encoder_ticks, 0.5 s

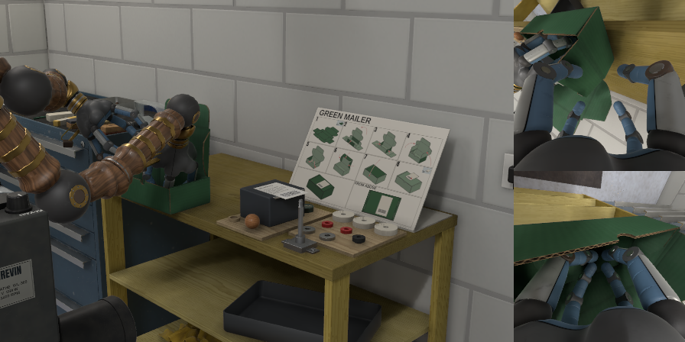R joints 6 30 -21 83 37 -94 -29, 756 -2 25, 12 49 -86, 58 67 46, 17, tips 0 -17 177, 19 0 178, 0 19 179, -21 0 179. L joints -52 68 103 111 -16 -100 -112, 747 142 122, 56 -52 -64, -35 55 -75, 95, tips 0 57 179, 54 0 178, 0 -57 179, -57 0 178. Torso joints 402. Base. Camera -244 -1490 573, 64 72 -27, 74 -67 0
2112,2391,1804,2998,2468,976,1719,17,0,-17,177,19,0,178,0,19,179,-21,0,179,1457,2820,3220,3312,1863,915,772,95,0,57,179,54,0,178,0,-57,179,-57,0,178,402,0,0,2048

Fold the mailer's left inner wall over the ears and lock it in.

2110,2387,1804,2972,2470,987,1712,48,0,-48,188,20,0,179,0,20,179,-26,-13,181,1503,2839,3176,3232,1724,884,876,95,0,57,179,59,-1,179,0,-58,179,-58,0,179,400,0,0,2048
